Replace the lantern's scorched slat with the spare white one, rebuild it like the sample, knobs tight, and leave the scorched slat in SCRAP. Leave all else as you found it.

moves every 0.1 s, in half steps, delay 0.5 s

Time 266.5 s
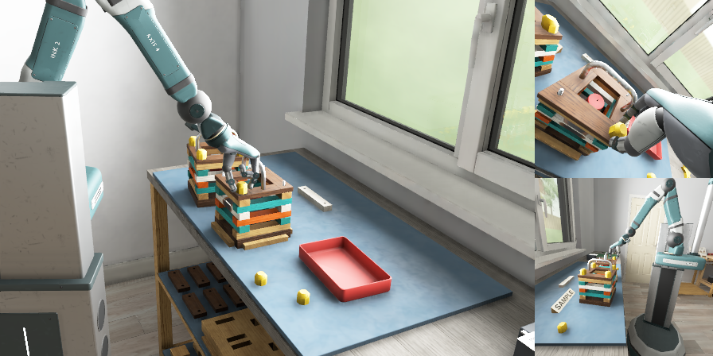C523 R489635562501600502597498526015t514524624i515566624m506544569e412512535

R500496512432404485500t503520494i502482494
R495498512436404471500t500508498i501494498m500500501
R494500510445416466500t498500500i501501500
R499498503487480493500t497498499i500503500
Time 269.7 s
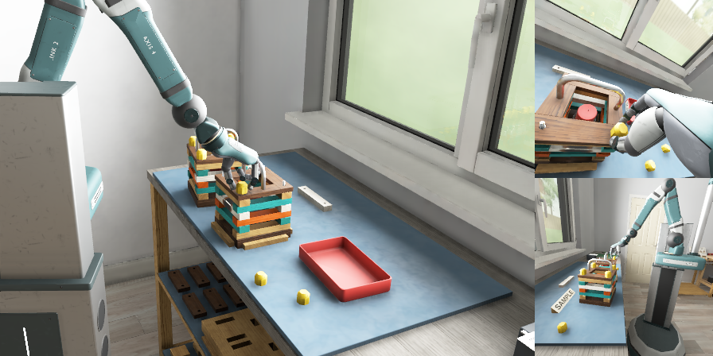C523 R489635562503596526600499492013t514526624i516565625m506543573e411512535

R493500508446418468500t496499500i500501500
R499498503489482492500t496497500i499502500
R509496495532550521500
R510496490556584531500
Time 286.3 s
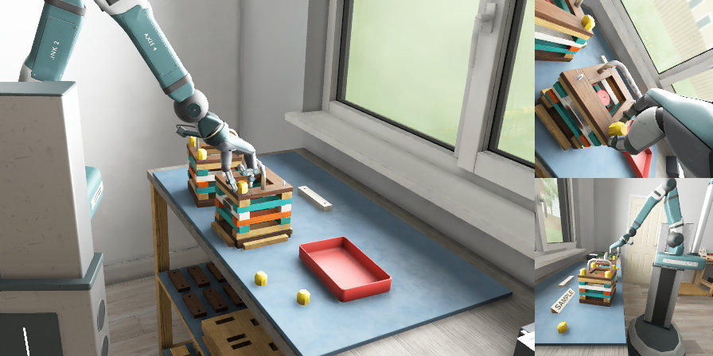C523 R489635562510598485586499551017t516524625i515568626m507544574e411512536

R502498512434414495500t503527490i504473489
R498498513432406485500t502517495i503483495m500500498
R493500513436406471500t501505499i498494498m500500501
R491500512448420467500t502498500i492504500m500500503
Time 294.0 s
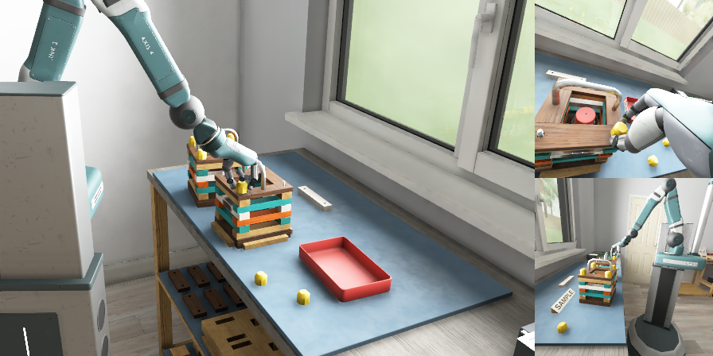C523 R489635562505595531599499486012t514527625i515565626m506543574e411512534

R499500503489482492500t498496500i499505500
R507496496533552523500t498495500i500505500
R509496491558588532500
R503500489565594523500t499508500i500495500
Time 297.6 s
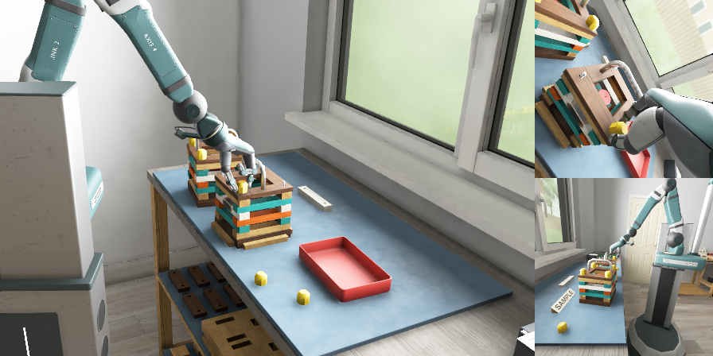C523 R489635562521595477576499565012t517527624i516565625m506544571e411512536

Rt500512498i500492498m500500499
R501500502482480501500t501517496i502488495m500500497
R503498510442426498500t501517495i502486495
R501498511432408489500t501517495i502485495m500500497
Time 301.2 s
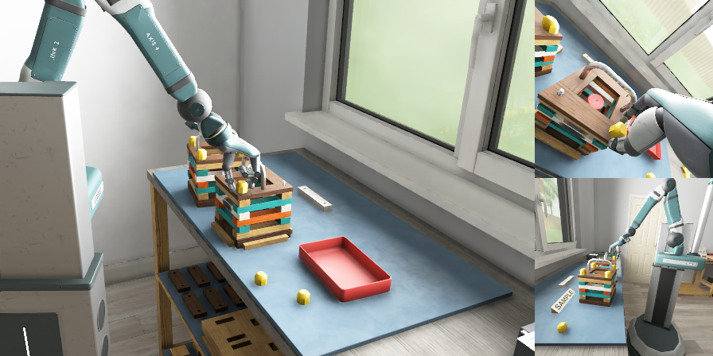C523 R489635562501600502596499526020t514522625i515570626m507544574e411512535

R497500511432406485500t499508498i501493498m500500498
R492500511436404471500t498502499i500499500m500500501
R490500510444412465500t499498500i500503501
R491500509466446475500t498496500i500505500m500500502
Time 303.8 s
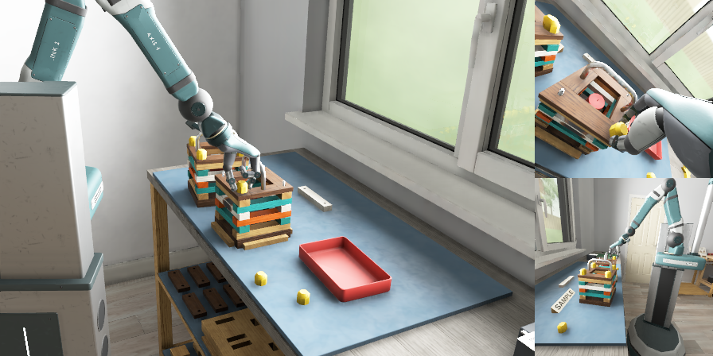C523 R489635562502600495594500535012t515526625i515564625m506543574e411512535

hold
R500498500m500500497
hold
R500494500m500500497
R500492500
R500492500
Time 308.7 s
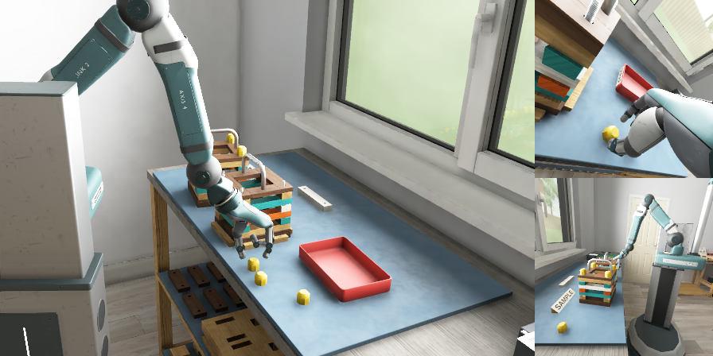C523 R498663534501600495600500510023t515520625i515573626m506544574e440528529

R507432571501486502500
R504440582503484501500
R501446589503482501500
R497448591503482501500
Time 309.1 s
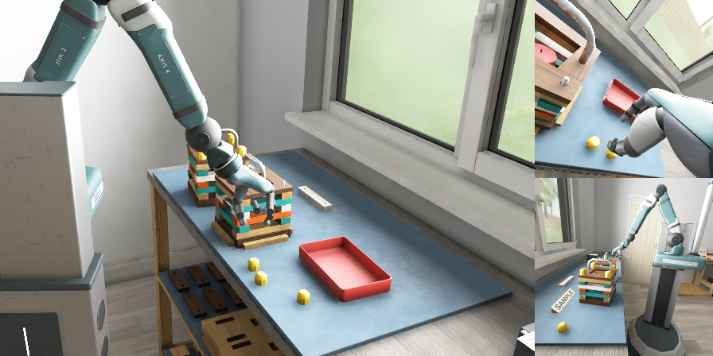C523 R498642535501600495599499511023t515520625i515573626m506544574e421516529

R494448590503482501500
R490450590503482501500
R487454589503482501500
R485476581503484501500
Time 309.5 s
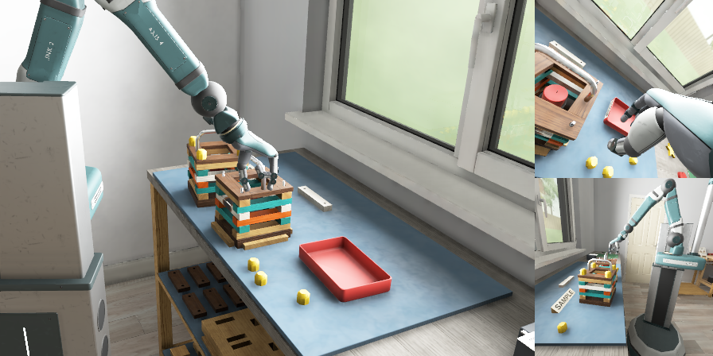C523 R499627549501600496598500522023t515520625i515573626m506544574e410512532

R485502568503488501500
R491524542
R495534516
R497524504500498500500
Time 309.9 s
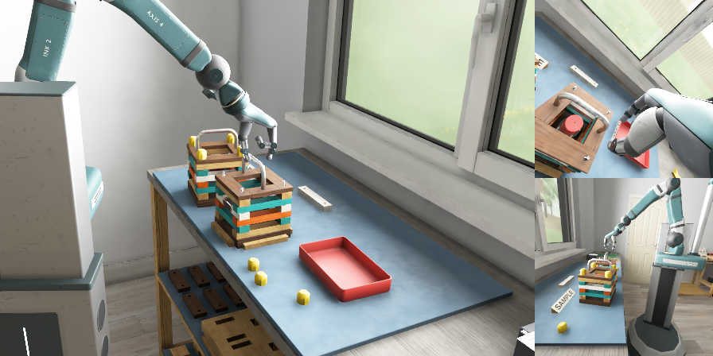C523 R498616568501600497594500535023t515520625i515573626m506544574e405510534

R498510501
hold
hold
hold
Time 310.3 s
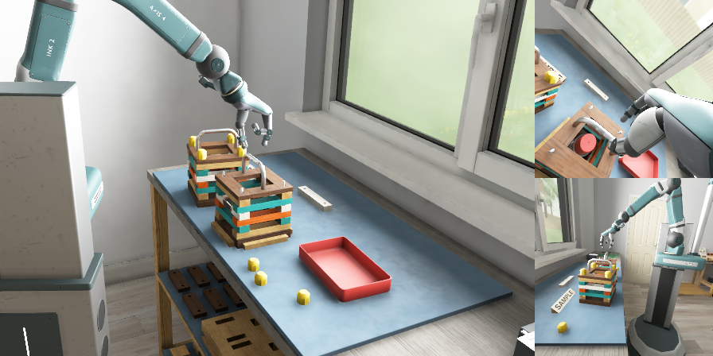C523 R496615581501600498590500543023t515520625i515573626m506544574e405511537

Rt500497501i500505501m499500505
Rt500487502i502515502m499501521
Rt500476500i505525500m498528543
Rt500473498i505524498m499553545
Rt500479497i507518497m501557528
hold
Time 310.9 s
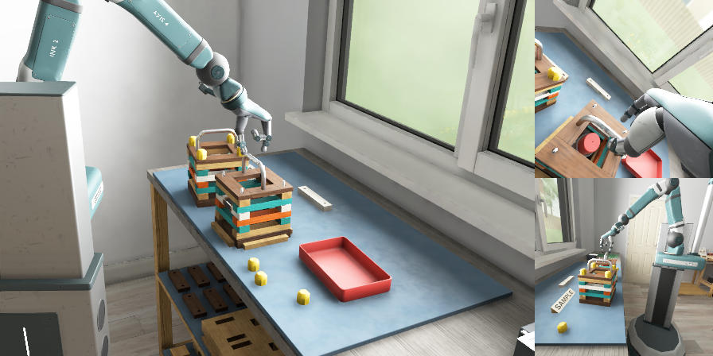C523 R495618581501600498590500543023t515520625i515573626m506544574e407511538

Rm502518500
hold
hold
R501516502t500504501i500496501m500498500
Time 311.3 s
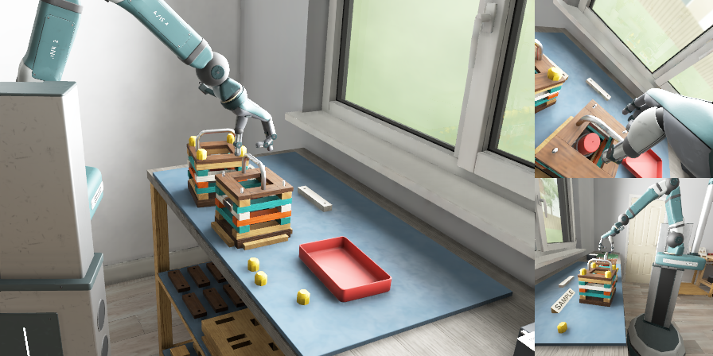C523 R495618581501600498590500543068t515499626i519597626m504566617e407511538

R501532502502502499500t500517501i500486501m500488499
R501540502t500516501i500486501m500489500
R500544500500500500500t500513500i500489500m500488500
R497542499t500512500i500489500m500488500
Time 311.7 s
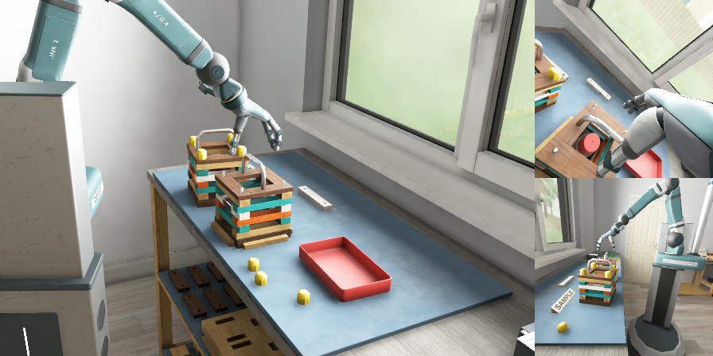C523 R495618581501600498590500543096t515488623i524606624m506605626e407511538

R500534500t500514500i500489500m500488500
R500518500t500514500i500489500m500488500
Rt500511500i500489500m500488500
Rt500509500i500488500m500488500
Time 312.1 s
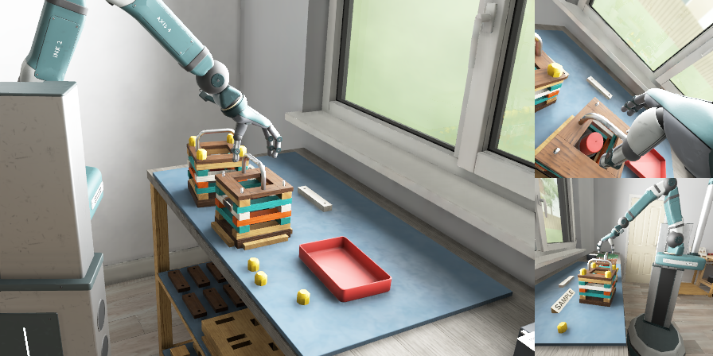C523 R496623582501600499590500543079t515501625i524593626m507597625e411512539

R500500500t500509500i500487500m500488500
Rt500509500i500487500m500488500
Rt500510500i500487500m500488500
Rt500510500i500493500m500489500
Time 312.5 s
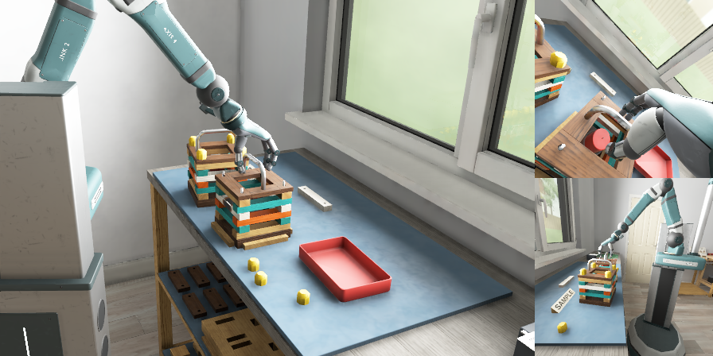C523 R496631582501600499590500543051t515516624i524581626m506583625e415514541

Rt500503500i500495500m500494500
Rt500504500m500496500
Rt500507497i499495498m500496498
Rt500503500i500499500m500499500
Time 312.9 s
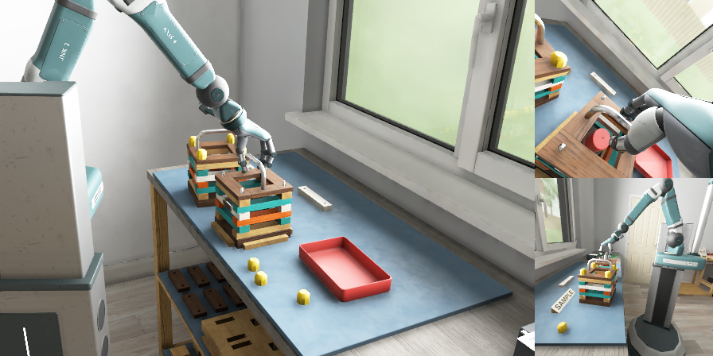C523 R496631582501600499590500543025t515527625i524566626m506568626e415514541

hold
Ri500502500
hold
hold
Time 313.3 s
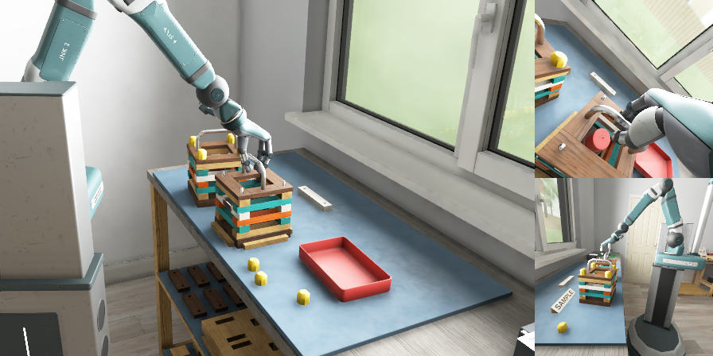C523 R496631581501600499590500543009t515534625i524558626m506558626e415514541

hold
hold
hold
hold
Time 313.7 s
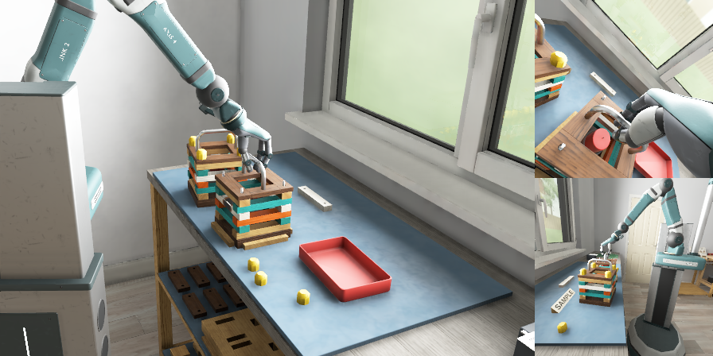C523 R495631581501600499590500543004t515537625i524556625m506557625e415514541

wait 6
R500490500
R500482500
R497478499
R497478499
R500474500
R500470500
R500468500
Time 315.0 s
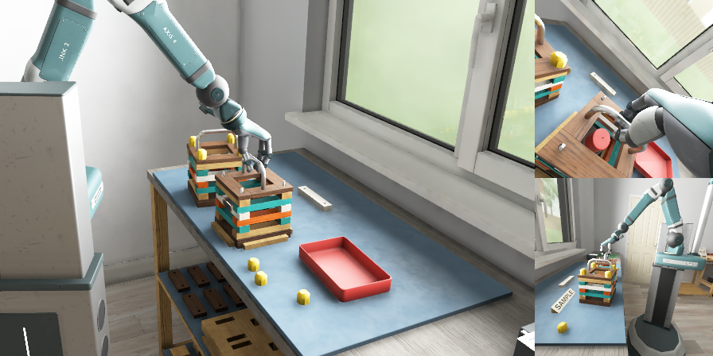C523 R496630582501600499590500543005t515537625i523557625m506557626e415514541

R500468500i500499500m500499499
R500466500
R503466501t500501499
R521468505i500499500
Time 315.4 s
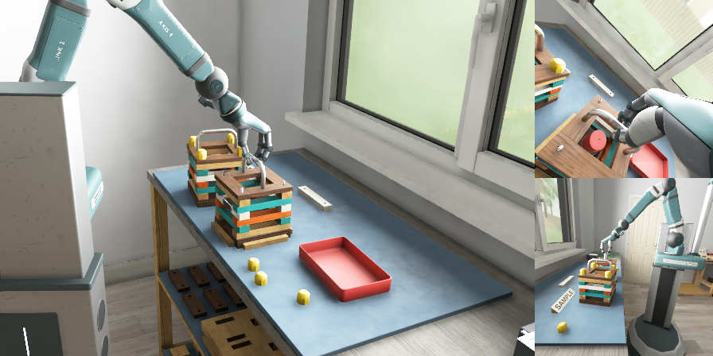C523 R495625581501600499590500543006t515536625i524557625m507557626e411513539

R539476508500502500500
R559490511
R571500513500504500500t500502500
R576504513
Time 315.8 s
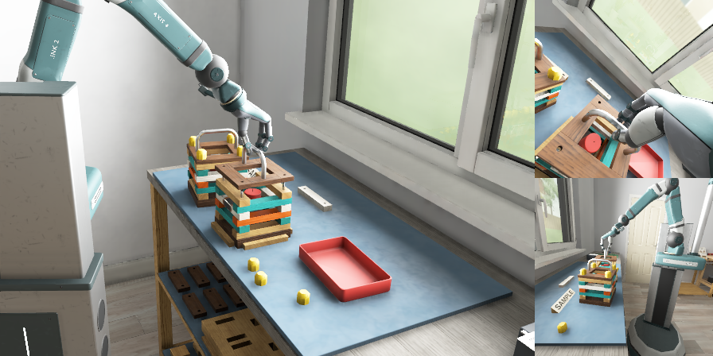C523 R495618581501600499590500543006t515536625i524557625m507557625e407511538

R576504513500504500500
R576504513i500499500
R576504511501504497500t500503499m500498500
R576504509501504497500
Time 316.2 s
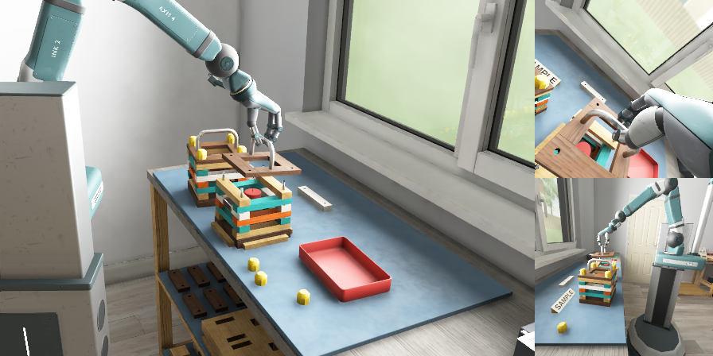C523 R503613583501600499591500542006t515536624i524557625m507557625e410512539

R576504509i500498500
R577504508500504500500m499498499
R576506506
R575512504501504497500
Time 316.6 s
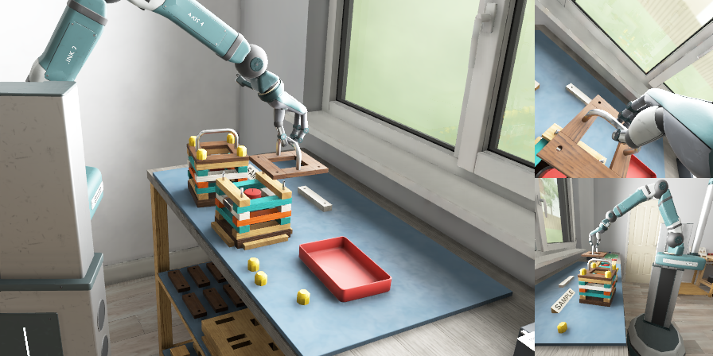C523 R519614586500600498592501540006t515536625i524557626m507557625e423518543

R572522502501504497500i500499499m500499499
R563536502
R557548503
R542558502501502497500
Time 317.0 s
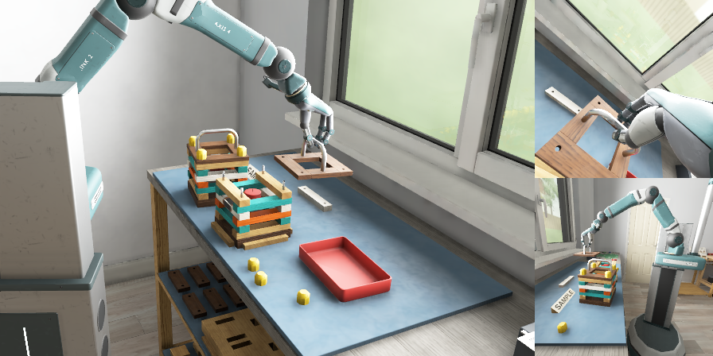C523 R536615588500600498593501537005t515537624i524557626m507557626e435527546

R528568501t499503499
R515572499i499499499
R506574499
R502576499500500500500
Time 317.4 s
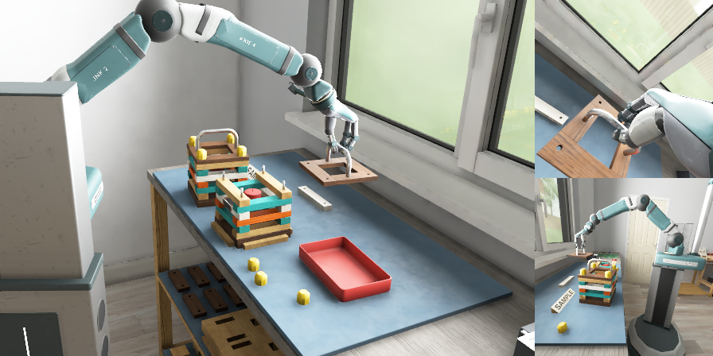C523 R551621589500600498594501535005t515537624i524556626m506557625e447539549

R500574500
R500566500i500499500
R498558501t501502500m501499500
R498544501
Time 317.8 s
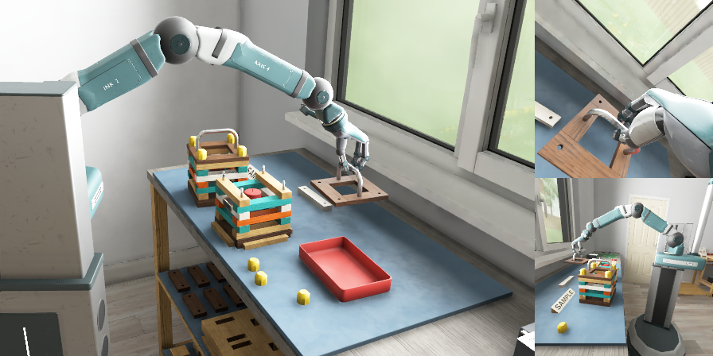C523 R558635590501600499594500534005t515537624i524556625m506557625e454549551

R500532500i500499500
R500526500m500498499
R499522498t500496499i499505500m500504499
R500512500t500484499i501516500m500516499
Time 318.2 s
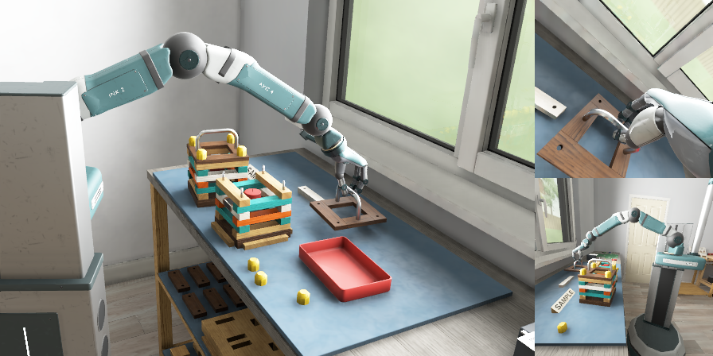C523 R559651590501600498594500534004t514537624i524557625m506557625e458557552

R500504500i500515500m499516500
Rt500488500
Rm499503501
hold
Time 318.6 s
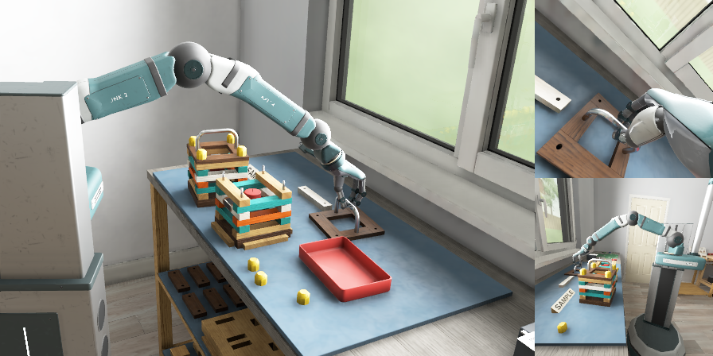C523 R559659590501600498594500534005t515537625i524557625m507557626e460562553

hold
hold
hold
hold
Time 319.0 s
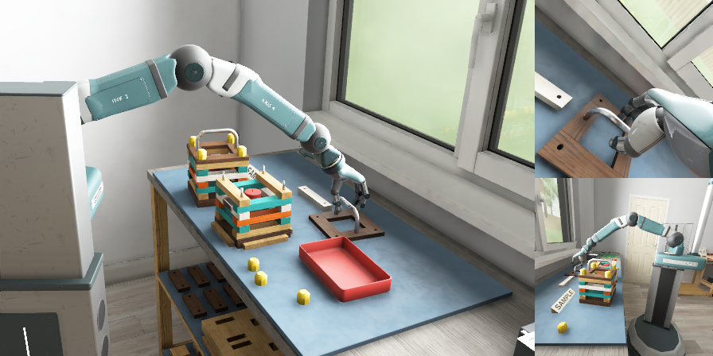C523 R559661590501600499594500534034t515523624i524571625m506572625e460563553

R500476500
R500454500
R499444498
R499452498
R500472500
hold
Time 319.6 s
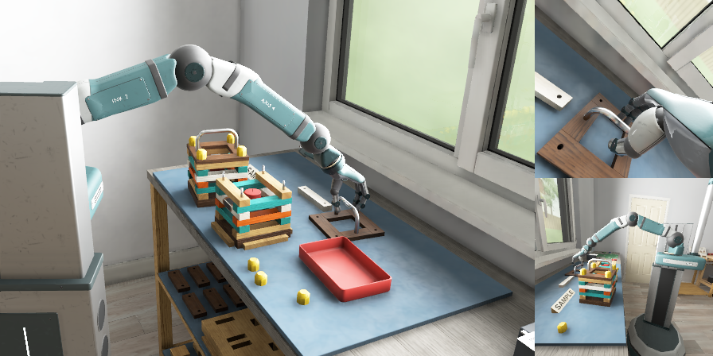C523 R559661590501600499594500534036t515521624i524572625m506572626e460563553

R498500501
hold
hold
Rt500497501i499505501m500496497
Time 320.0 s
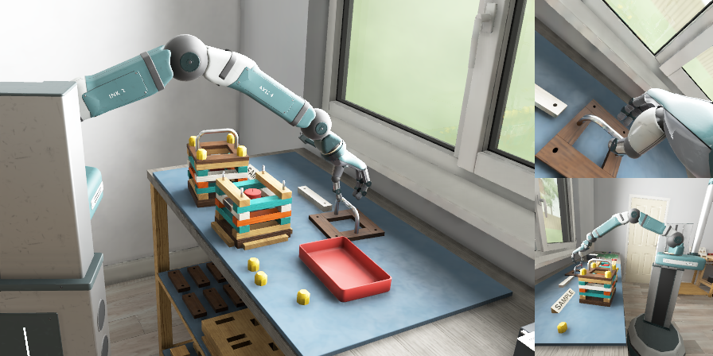C523 R558651590501600499594500534036t515521624i524572625m506572626e458557552

Rt500487502i497516502m499483486
Rt500475501i495527500m499473469
Rt500472498i494527497m500477460
Rt500479497i494518496m501488467
Ri496508498
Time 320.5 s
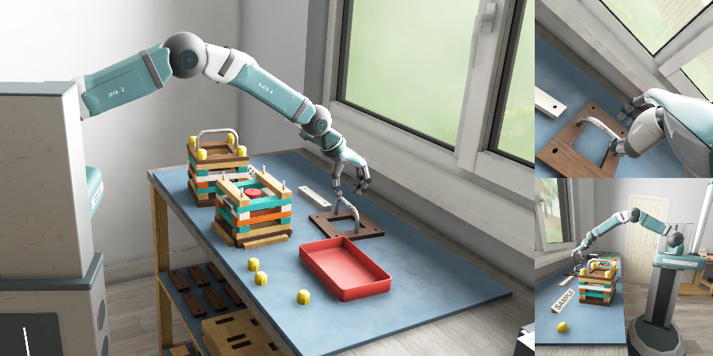C523 R558649590501600499594500534036t515521624i524572625m506572626e458556552

Rm501499493
Rm500500495
Rm500501496
R500496500
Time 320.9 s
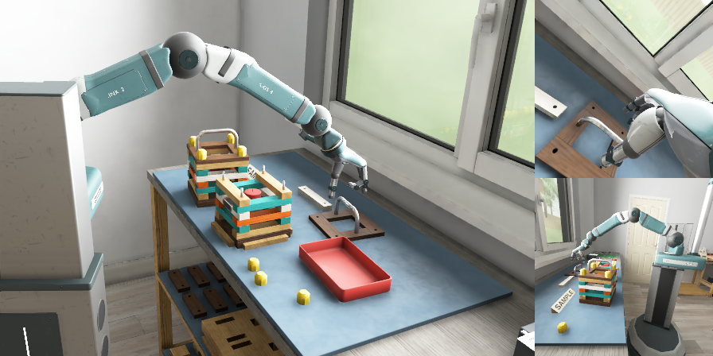C523 R558649590501600499594500534062t515495625i518601625m505544589e458556552

R500476500
R495456498t500510502i500495502
R469446497t500517502i500489502
R438448495500498500500t500515501i500489501
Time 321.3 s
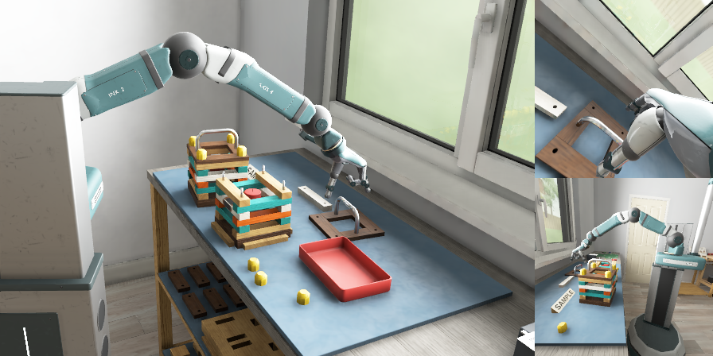C523 R558649590501600499594500534071t515488623i515606624m506543576e458556552

R413460491500496500500t500510500i500488500
R400474489498494501500t500509499i500490499
R397482486498494501500t500512500i500488500
R397482486498494501500t500512500i500487500
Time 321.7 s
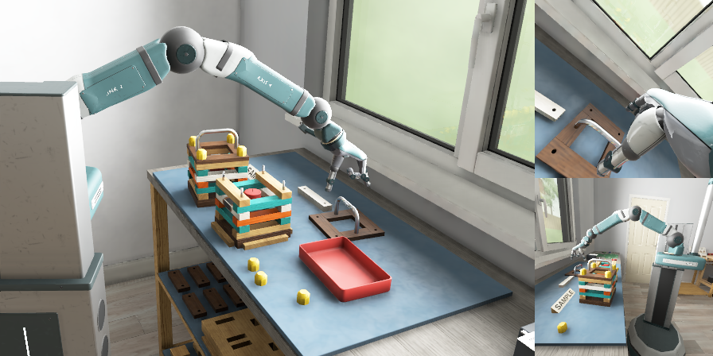C523 R557643589501600499594500534065t515493624i515603625m506544574e456554552

R396482484t500506500i500491500
R395482483499496503500t501508499i501491499m500500499
R394482481498494501500t500501500i500496500m500500501
R395482480498494501500t500502500i500497500m500500501
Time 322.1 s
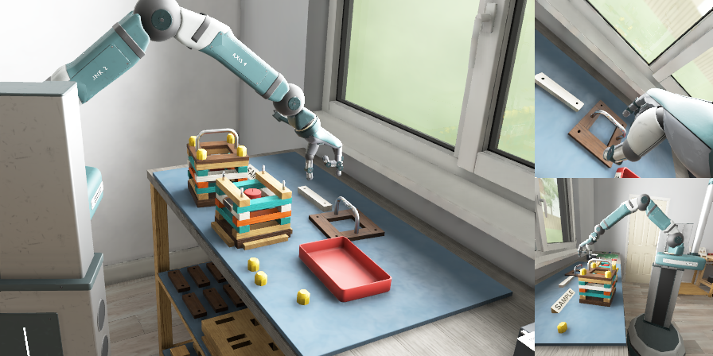C523 R538636587502600498593499537042t515508624i515587625m506544574e445537549

R397482479498496501500t500506499i500493499m500499500
R398482476499496503500t502522495i502479495m500500497
R400482475499496503500t500507499i500494499m500500499
R408486478498496501500t500494501i499507502m500500501
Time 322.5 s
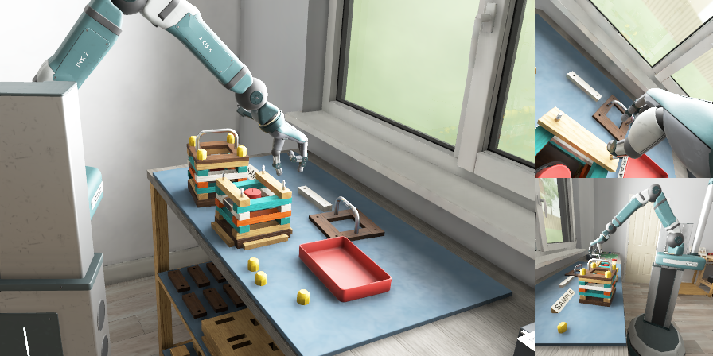C523 R516632583502600498592499540025t515519624i516575625m506544574e430523545

R439508485498496501500m500500502
R474528494
R496526500
hold
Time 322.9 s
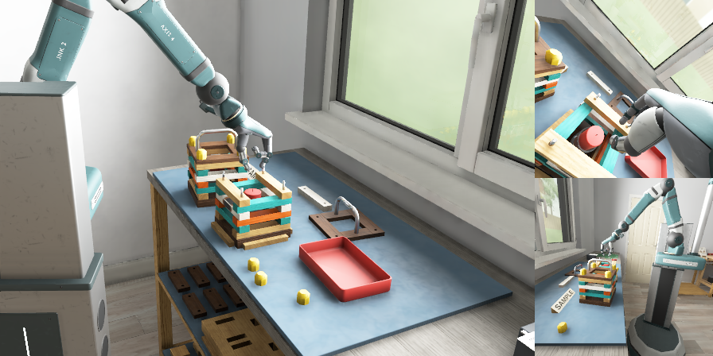C523 R494628578502600497590499543006t516531622i517561623m506543573e414514540

R497500499
hold
R501502502
R501514502
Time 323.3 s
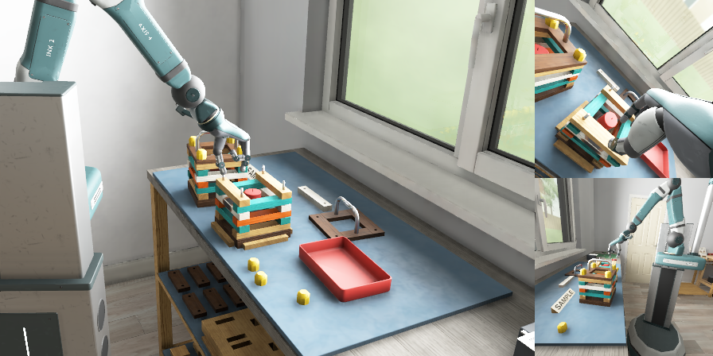C523 R483630575502600497589500545022t515521624i515572626m506543574e405511537

R500528500
R499542498
R500548500
R500544500
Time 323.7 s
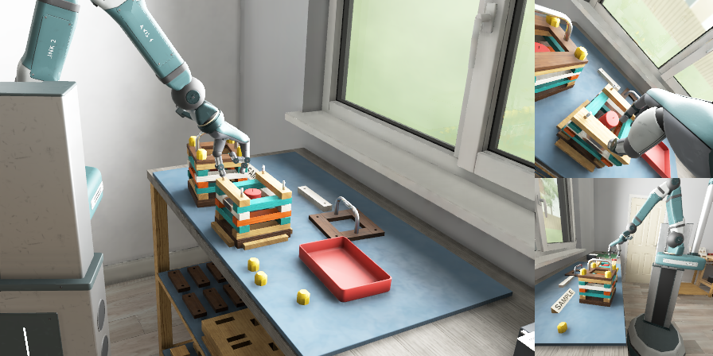C523 R483631575502600497589500545023t515520624i515573626m506543574e406511537

R500534500
R500518500
hold
hold
